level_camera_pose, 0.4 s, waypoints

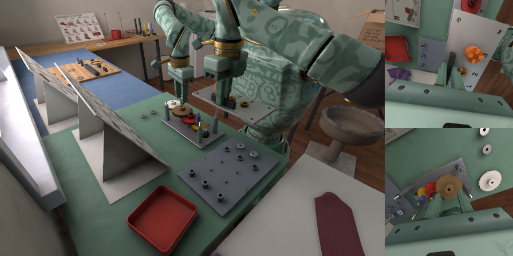R -45 337 658, -1 100 -1, -52 0 85, 39. L 80 247 467, -1 100 -1, 75 1 67, 12. Base. Camera 461, -1 59 81, 100 1 0
R489584414499600499448500585039 L520562367499600499575501567012 B500500500

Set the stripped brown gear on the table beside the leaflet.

R489595415 L520561367499600500575501567000
